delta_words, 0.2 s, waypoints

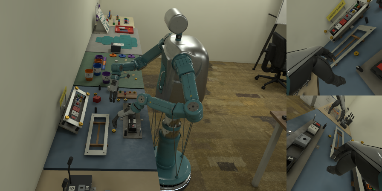R -121 921 1557, 1 100 1, -20 1 -98, 28, tips 15 25 125, 21 68 125, 4 68 125. L -35 901 1226, 0 100 0, 100 0 5, 73, tips 15 -3 124, 21 -91 126, 4 -91 125. Base. Camera 1023, 4 49 87, 100 -9 0

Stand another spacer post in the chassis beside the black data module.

R right 50 up 1 away 42 ccw 16 open 1t500501500i500500500m500500500 L right 0 ccw 1t500500500i500500500m500500500 B500500500
